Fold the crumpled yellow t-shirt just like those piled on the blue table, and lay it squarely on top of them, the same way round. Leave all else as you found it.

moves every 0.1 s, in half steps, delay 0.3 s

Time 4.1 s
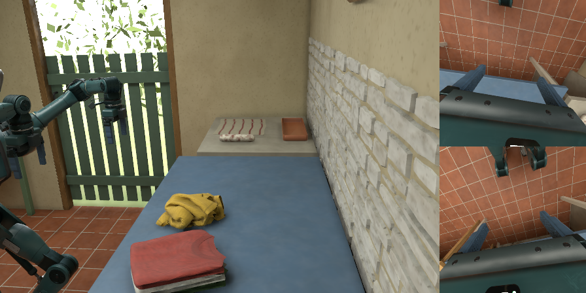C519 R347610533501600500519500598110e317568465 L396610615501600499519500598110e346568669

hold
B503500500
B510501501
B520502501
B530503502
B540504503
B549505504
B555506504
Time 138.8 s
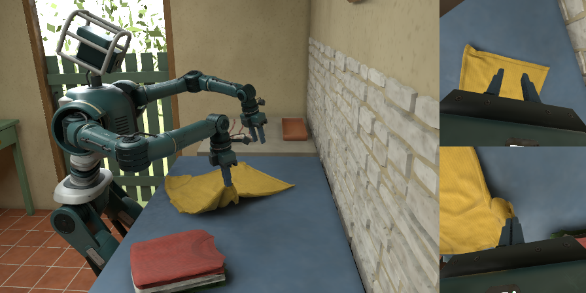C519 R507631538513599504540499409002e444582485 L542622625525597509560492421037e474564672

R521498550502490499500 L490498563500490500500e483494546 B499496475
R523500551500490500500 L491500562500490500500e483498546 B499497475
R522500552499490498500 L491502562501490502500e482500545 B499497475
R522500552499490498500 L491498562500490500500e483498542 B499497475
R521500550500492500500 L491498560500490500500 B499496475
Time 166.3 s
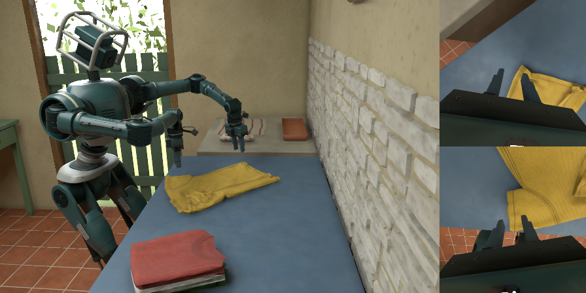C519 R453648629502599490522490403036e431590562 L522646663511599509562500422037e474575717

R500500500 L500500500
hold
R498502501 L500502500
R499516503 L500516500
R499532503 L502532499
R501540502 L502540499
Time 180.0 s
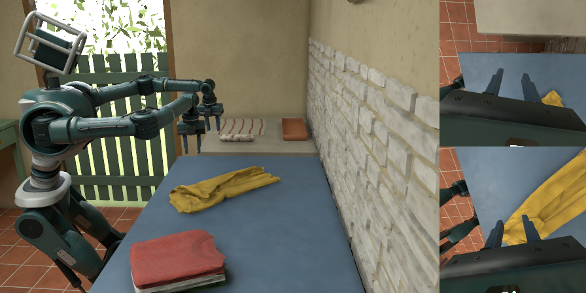C519 R472627611500600500600500503040e442578543 L493625685509599515594497467040e414569691

hold
R498504486501516502500 L491504478497494499500
R499508472502530504500 L483508455495488498503
R500510463502536504500 L479510444495486498500
R499510466500538504500 L479512444495486498500
R499510466500538506500 L478512447495486498500
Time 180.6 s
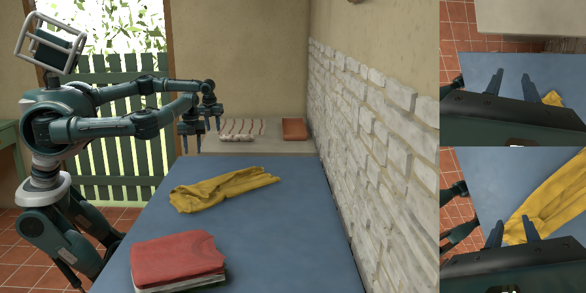C519 R472627610500600500600500499040e442578542 L492625683509599514595496468040e414569691

R499510466500538506503 L479512446495486498500
R499510466502536504500 L479512444495486498500e498498501
R499510466502536504500 L479512444492486497500e500496500
R499510466500538506500 L478510447492486497500
R499510466500538506500 L479510446495486498503
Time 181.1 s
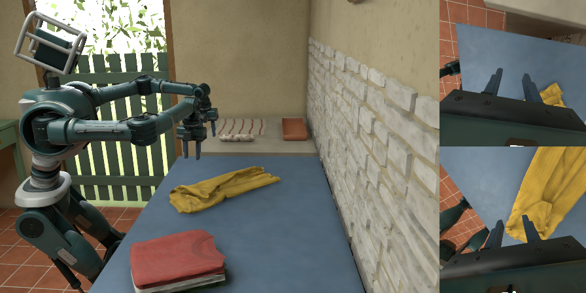C519 R472630601495600502594505465040e441580532 L486628669509599511598493481043e413570693

R499510466500536504500 L479510446495486498500
R501510465502536504500 L479512446495486498500
R499510468502536504500 L479512446495486498500
R499510468500538506500 L479512444495486498500
R499510466500538506500 L479510444493486499500
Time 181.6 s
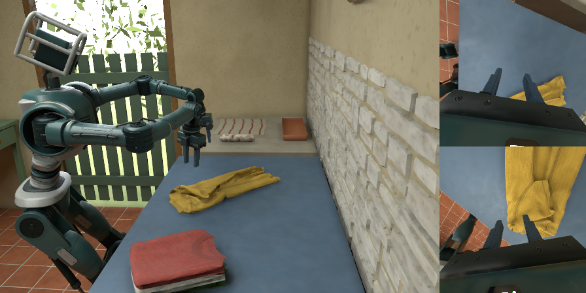C519 R471633593493600505578509438043e440583523 L481631656511599507599490493046e413570693

R501510465502536504500 L479510446493486499503e507498486
R501510465502536504500 L479510446495486498500
R499508468500536504503 L479510446494484496500
R499508468500538504500 L479512446495486498500
R499510468500538506500 L479512446495486498500
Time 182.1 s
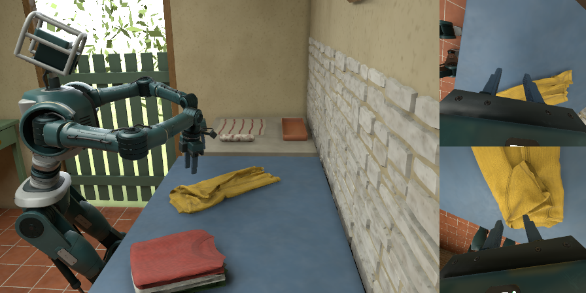C519 R471636583491599510550513414043e437585514 L475634640512599503599488508048e415571690

R501510465502536506500 L479510446495486498500
R501510465502536504500 L479512444494486496503
R499510468500536504500 L479512446494486496500e509500479
R499510468500538504500 L479512444493486499500e511502474
R501510467502538506500 L479510446493486499500e512504471
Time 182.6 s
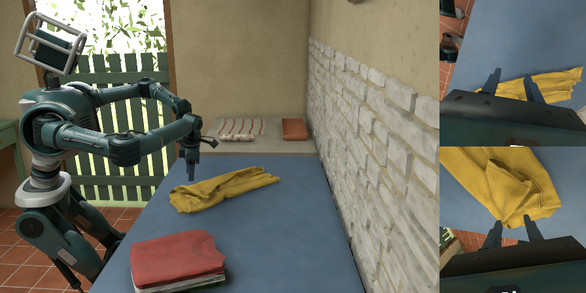C519 R471638574490599514517516403046e433586505 L469637625514599500596486522049e417572684

R501510465502536506500 L479510446495486498500e510504472
R501510465500536504500 L479510446495486498500
R501510467500536504500 L479510446495486498500
R501510467502536504500 L479510446495486498500
R501510465502536504500 L479510446495486498503
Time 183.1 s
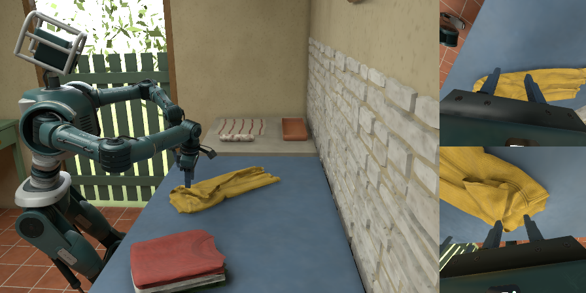C519 R471640566491598518486517402046e428587497 L464640612517599497593485534052e420573677

R501510465500538504500 L479512446495486498500
R501508467500538506500 L480512448494486496500
R501510467502536506500 L479510446494486496500
R501510467502536504503 L479510446495486498500e505504461
R501510465500536504500 L479510446493486499500e505500459
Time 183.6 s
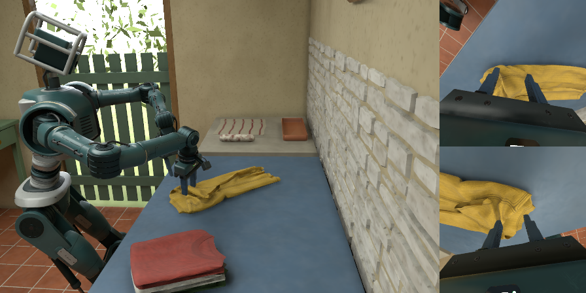C519 R472643557494597522454516413046e422588490 L459643597519598495587485547055e423575668

R502508469500534504500 L481510449495486498500e502506464
R500506480502522504500 L487508469e502508473
R500502494501508502500 Le501504491
L500500500498500501500
L501500502
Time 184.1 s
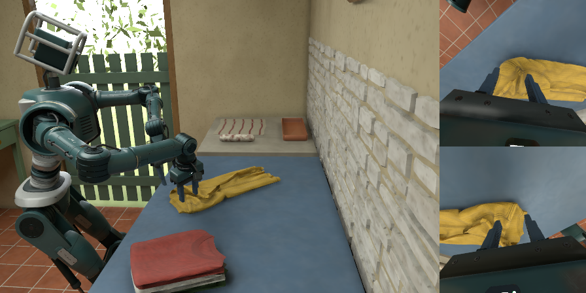C519 R472646547498597524424514436049e417589484 L453646582523597493579486560055e424577657

hold
hold
hold
hold
R500520500 L500518500
